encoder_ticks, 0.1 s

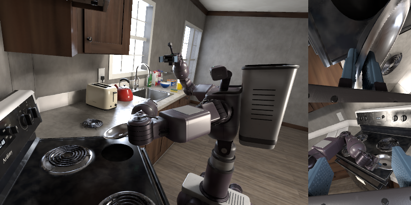R joints 74 49 -13 113 -65 55 -4, 524 -59 1406, 1 100 -7, 99 -1 -14, 94. L joints 61 72 -55 132 48 -99 10, 543 283 1004, 45 32 -84, 73 41 54, 13. Torso joints 218. Camera 15 1095 1475, 42 -86 -30, -88 -47 11
2890,2602,1903,3331,1314,2670,2001,94,2741,2863,1424,3547,2595,924,2160,13,218

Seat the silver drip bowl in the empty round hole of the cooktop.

2890,2602,1903,3331,1314,2670,2001,94,2699,2893,1415,3587,2529,859,2278,0,219
